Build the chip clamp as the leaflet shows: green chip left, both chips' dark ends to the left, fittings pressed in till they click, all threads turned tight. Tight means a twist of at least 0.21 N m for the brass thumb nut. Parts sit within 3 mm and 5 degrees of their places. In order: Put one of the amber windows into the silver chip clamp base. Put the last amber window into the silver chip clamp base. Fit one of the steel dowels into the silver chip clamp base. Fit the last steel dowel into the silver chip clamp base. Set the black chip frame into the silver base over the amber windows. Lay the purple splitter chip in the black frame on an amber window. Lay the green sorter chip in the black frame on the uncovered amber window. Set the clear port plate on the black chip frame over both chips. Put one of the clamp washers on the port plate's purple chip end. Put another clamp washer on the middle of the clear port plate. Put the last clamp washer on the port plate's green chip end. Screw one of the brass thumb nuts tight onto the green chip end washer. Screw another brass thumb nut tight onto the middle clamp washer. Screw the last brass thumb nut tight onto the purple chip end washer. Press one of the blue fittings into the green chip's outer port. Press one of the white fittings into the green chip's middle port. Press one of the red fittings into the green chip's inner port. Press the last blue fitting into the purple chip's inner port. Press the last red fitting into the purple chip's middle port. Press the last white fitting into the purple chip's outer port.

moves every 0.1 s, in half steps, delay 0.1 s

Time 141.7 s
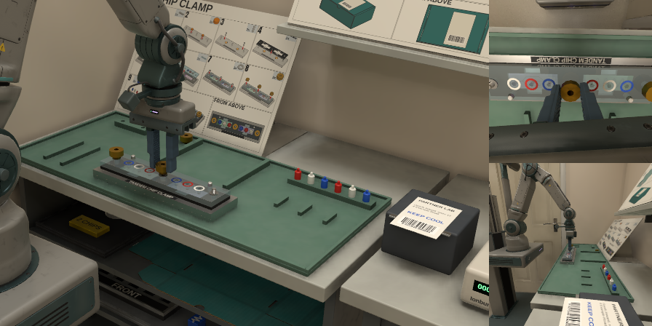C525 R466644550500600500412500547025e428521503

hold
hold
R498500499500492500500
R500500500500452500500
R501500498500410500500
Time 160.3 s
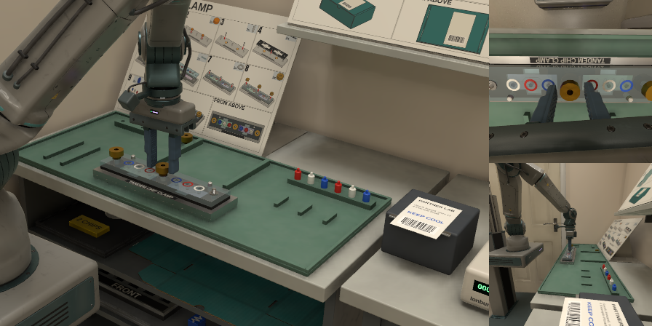C525 R467644549500600500408500539037e472537476

R500500500500454500500
hold
hold
hold
R500500500500500500463
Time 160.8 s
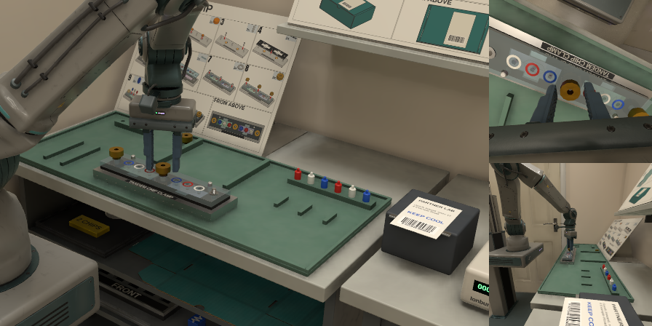C525 R467644549500600500400500509037e477541474

hold
hold
hold
R498500499500528500500
R498500499500574500500
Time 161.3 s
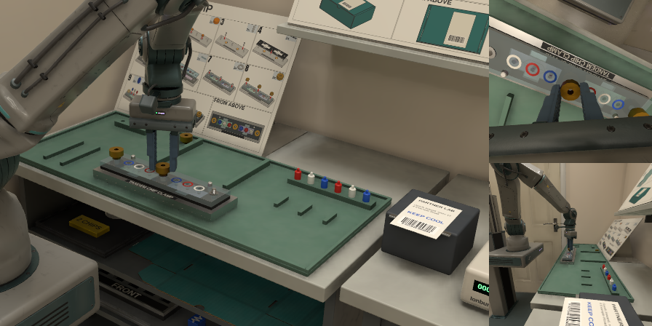C525 R467644549500600500400500509026e477541474

R498500499500606500500
R498500499500618500500
R498500499500620500500
R498500499499620502500
R498500499499620502500e456474525
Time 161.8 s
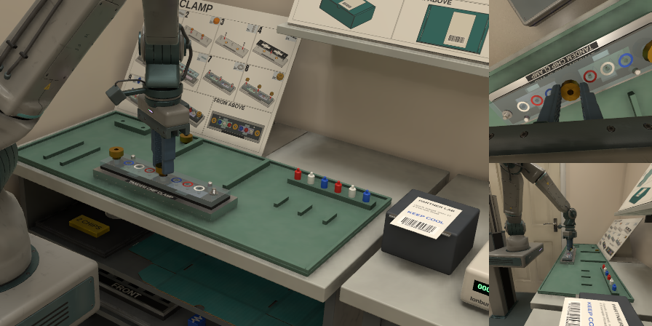C525 R467644549500600500444500583025e466532479

R500500500500620500500
R500500500500620500500
R500500500500620500500
R500500500500620500500
R500500500500620500500
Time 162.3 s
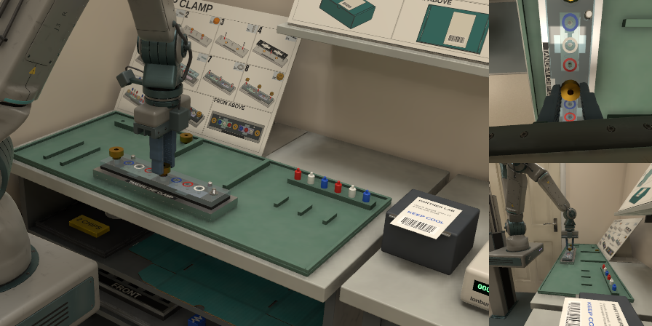C525 R467644549500600500558500581025e454525486

R500500500500620500500e473490520
R500500500500620500500
R500500500500618500500
R500500500500618500500
R500500500500620500500
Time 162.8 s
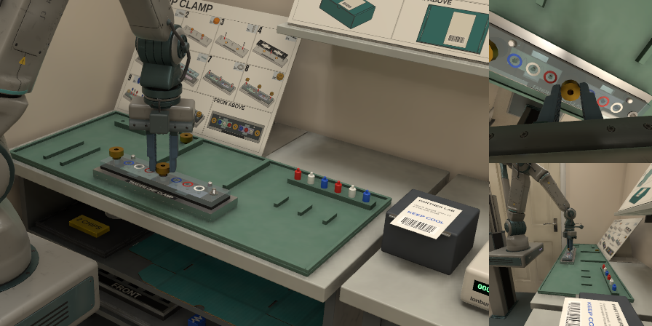C525 R466645549500600500600500496025e446522492

R500500500502620501500
R500500500502620501500
R500500500502620501500
R500500500502620501500
R500500500502620501500e486500509
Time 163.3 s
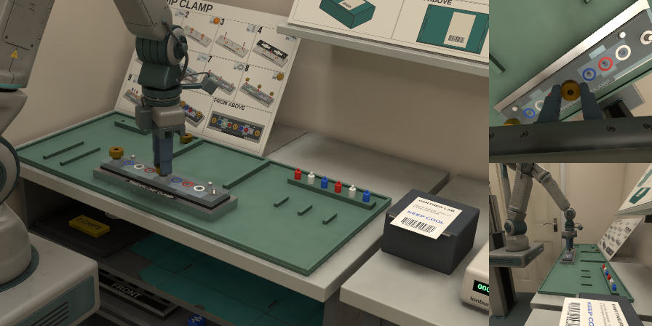C525 R466645549500600500542500409025e439521496

R500500500502620501500
R500500500502618501500
R500500500502618501500
R500500500500620500500
R500500500501620498500
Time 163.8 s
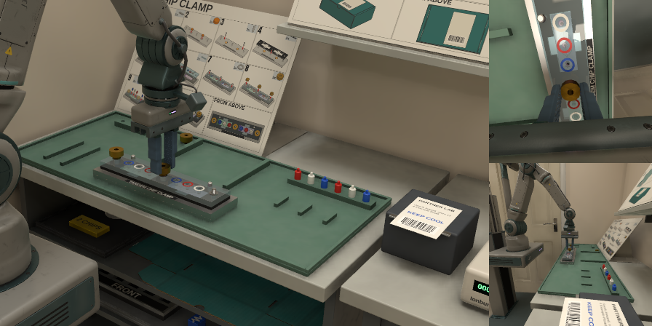C525 R466645550500600500439500421025e434521500

R500500500501620498500
R500500500501620498500
R498500499501620498500e486500509
R498500499501594498500
R498500499500548500500
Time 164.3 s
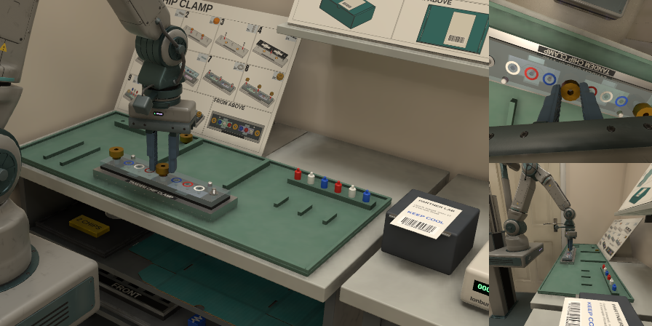C525 R466645550500600500404500527025e429521503

hold
hold
R498500499500504500512
hold
R500500500
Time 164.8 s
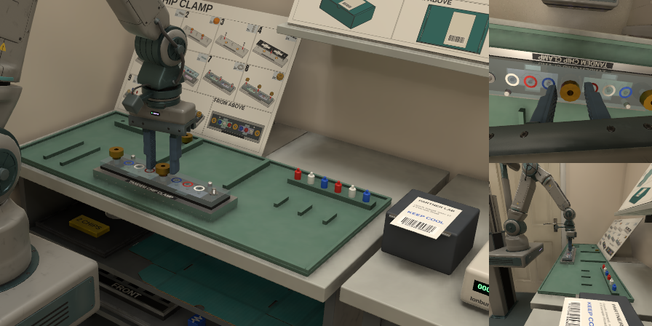C525 R466645549500600500408500538037e428521504

hold
hold
hold
R500480503500494500500
R501464508500484500503
R502468521500458500500
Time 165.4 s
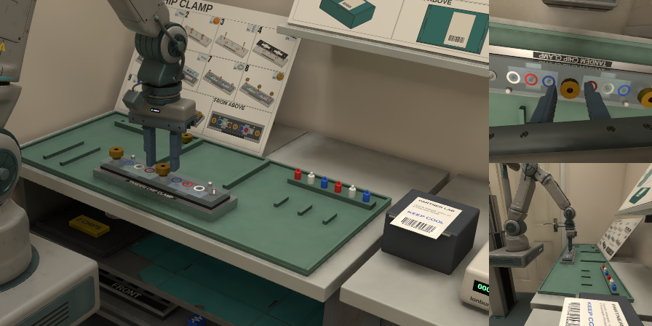C525 R466642550500600500407500536037e428520503

R504486535500430500500
R506496549500408500500
R507498555500396500500
R505500556500392500500
R505502556500390500500
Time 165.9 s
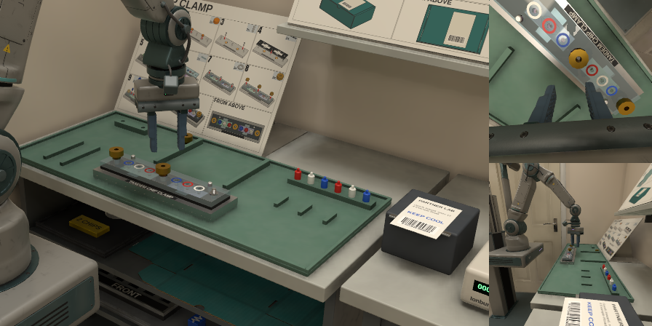C525 R467639561500600500407500463040e430522504

R505500556500390500500
R505500556500392500500
R505500556500392500500e538524519
R505500556500390500500e541526518
R505500556500390500500e540528520
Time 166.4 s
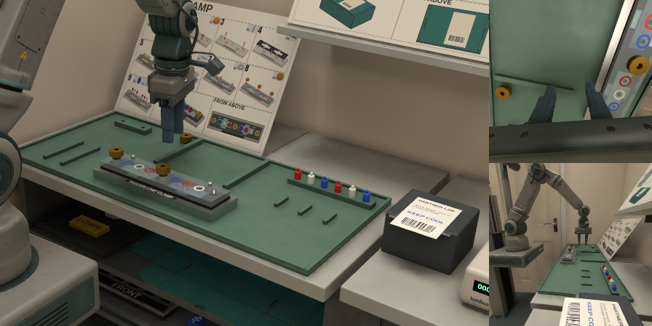C525 R468639576500600500481500402040e439527511

R505502556500390500500e539528522
R505502556500392500500e539532522
R505500556500392500500e539534522
R504500558501390498500e538536523
R504500558501390498500e536538525
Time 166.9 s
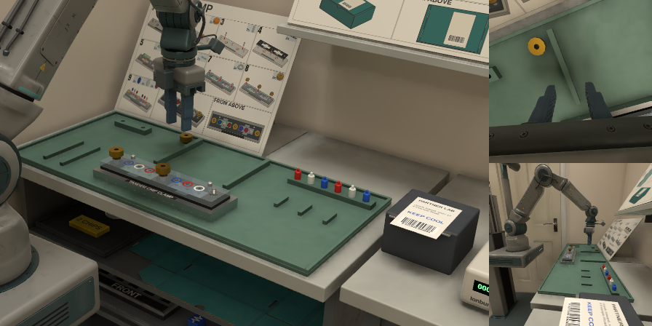C525 R470639591500600500573500431040e450536516

R504502555500392500500e535544526
R504502555500392500500e534546528
R503510552500398500500e533548530
R505518546500410500500e527550530
R504534531500438500500e521544526
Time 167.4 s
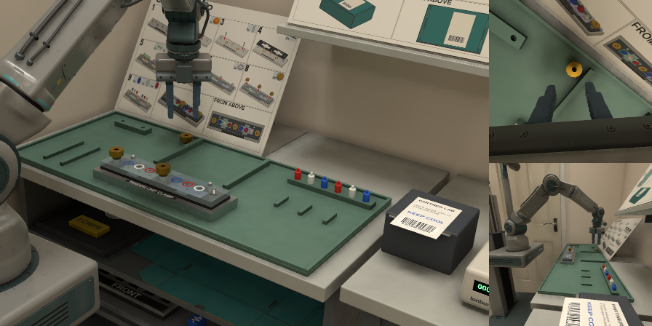C525 R471640604500600500599500513040e459547524

R500542517501466498500e514532518
R498532506501486498500
R499516502
hold
hold
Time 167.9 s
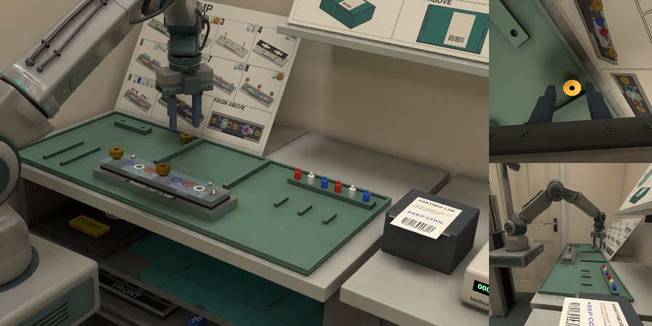C525 R471648609500600500590500543040e463555528

hold
R504512498500502500500
R504526498500504500500
R503530500
R500524500
R500514500
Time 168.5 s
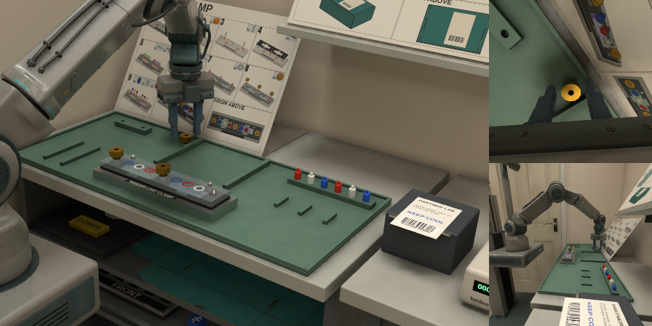C525 R472652609500600500591500541040e463556529

hold
hold
R501500498500500500481
hold
hold
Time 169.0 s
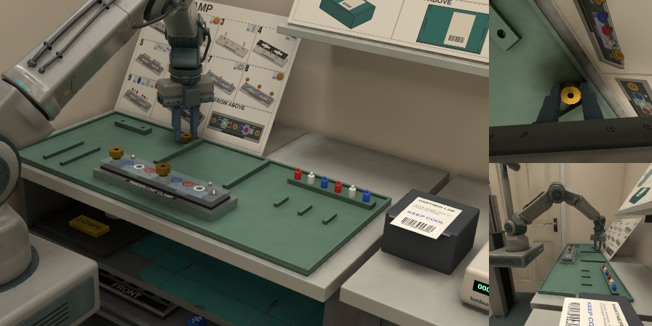C525 R472654609500600500591500541026e463557529

hold
R500500500500500500495
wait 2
R500474500
R500448500
R500434493500496500500
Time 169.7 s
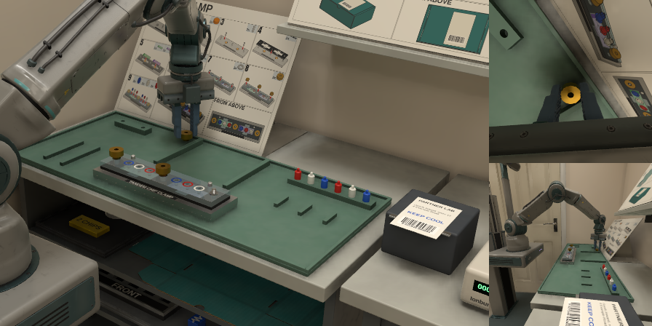C525 R472650609500600500591500541025e463556529

R504438485500488500500
R509456464500468500500
R515476439500448500500
R521492416500430500500
R523498402499418502500e535470416
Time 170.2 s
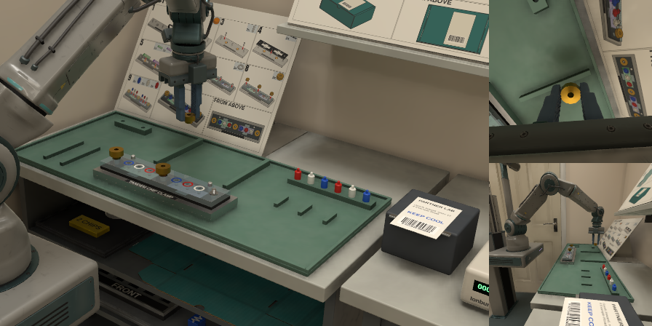C525 R474639599500600501576499565025e463548520

R522500397499414502500e536476412
R524500398500412500500e530478410
R524500398500412500500e524482408
R524498398498412499500e521486408
R525500396497412500500
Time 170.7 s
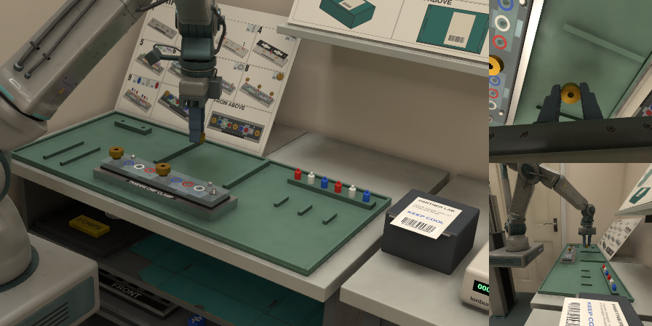C525 R480639575500600501514499599025e471541496

R524500398499412502500
R524500398499412502500
R524500398500412500500
R523500402500416500500
R521502411500424500500e509516407
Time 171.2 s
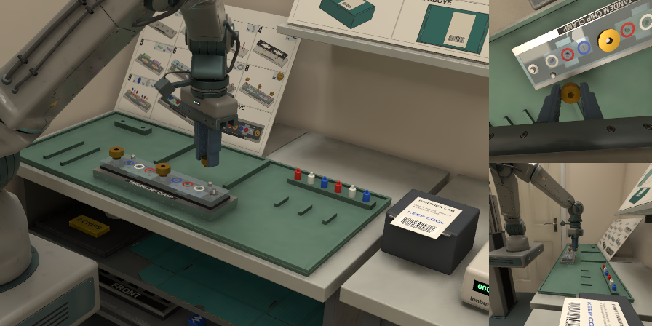C525 R488639545500600500432500574025e475539470

R515508434500442500500
R508516459500462500500
R503514482499482502500
R502508497
R500504500
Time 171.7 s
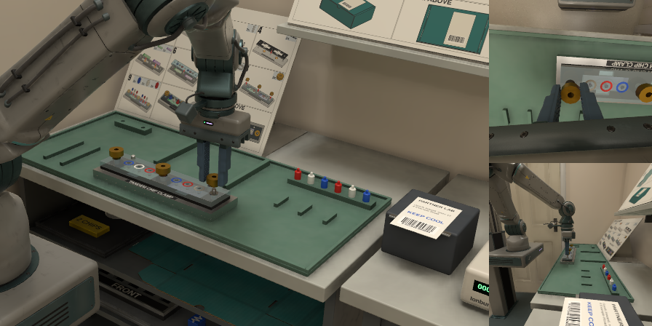C525 R491641532499600500410499543025e477543454

hold
hold
hold
R500504500
R501506498
R500508500
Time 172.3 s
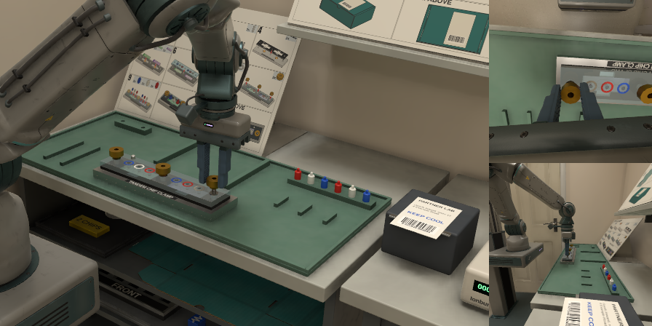C525 R491642532500600500410500543025e478543455

R498508499
hold
R500502500
R500502500498500499500
hold
hold
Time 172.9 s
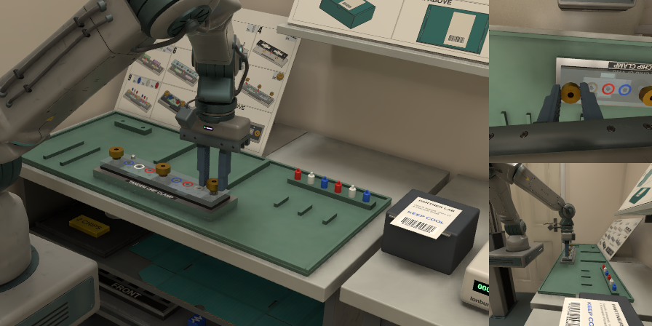C525 R491643532500600500410500543025e478544455

R498502499500548500500
R497502500500598500500
R497502500498620499500
R499502502498622499500e463462540
R499502502500622500500
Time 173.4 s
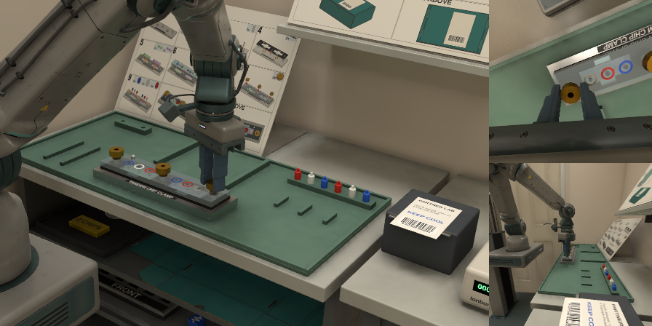C525 R490644532500600500446500584025e472537460

R499502502499622502500
R502502501499622502500
R502502501499622502500
R502500501497622500500
R503500500497622500500
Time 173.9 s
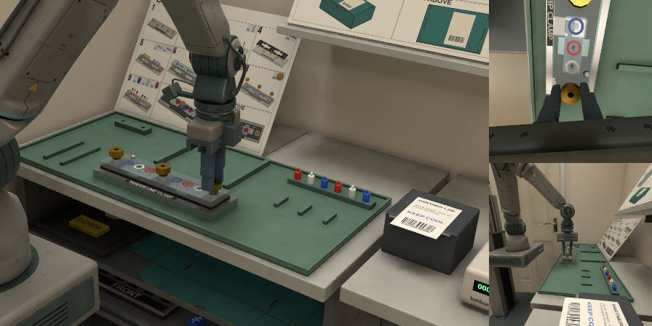C525 R490644533499600501552500586025e463529470

R503500500500620500500e474486531
R504500498500620500500
R502500497499622502500
R502500497499622502500
R502500497499620502500
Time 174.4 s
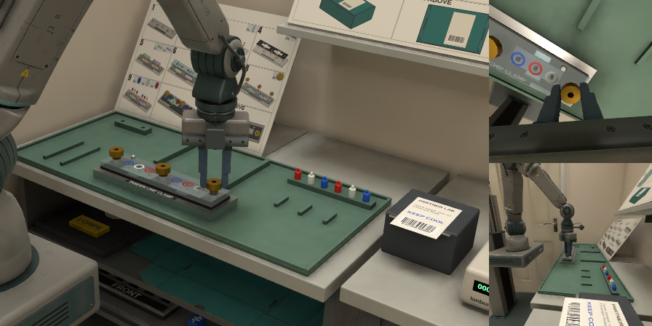C525 R490644534500600501600500503025e455525479

R504500495499620502500
R502500494500620500500e483494520
R502500494500620500500
R500500493500622500500
R499500494500622500500
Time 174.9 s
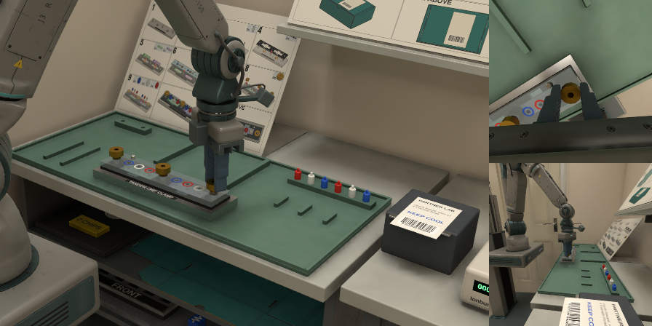C525 R491644533500600501538500407025e450523486

R499500494502620501500
R499500494502620501500
R498498493500620500500e485498514
R496498495500620500500
R496498495500622500500
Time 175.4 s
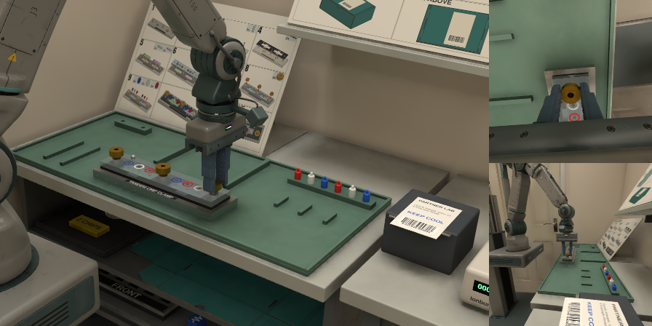C525 R491644533500600500443501418025e445522491

R496498495500622500500
R495498496500620500500
R495498496500620500500
R497498498500620500500
R497498498500612500500e488500513
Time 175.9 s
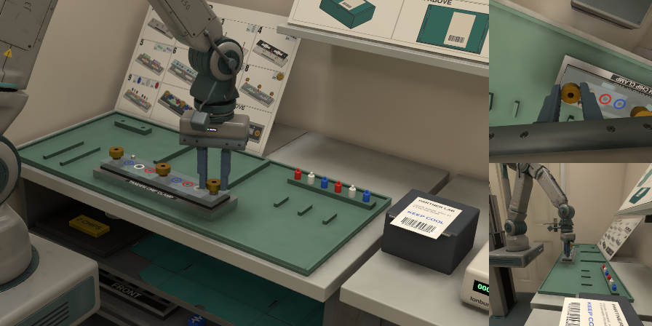C525 R490644532500600500403500525025e440522497

R497498498500572500500
R498498496500528500500
hold
hold
R500498497500498500512
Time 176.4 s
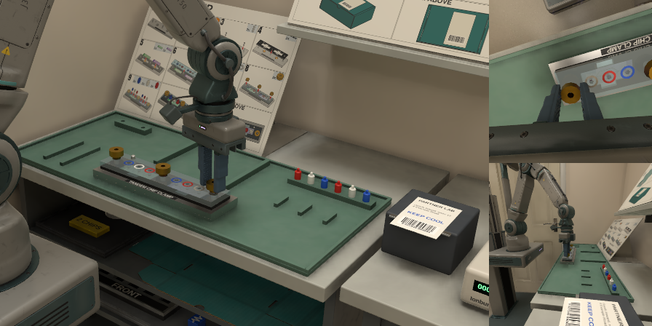C525 R490644533500600500430500572025e438522499

hold
R500498500500492500500
R500500500499452502500
R500500500500408500500
R500500500500386500500
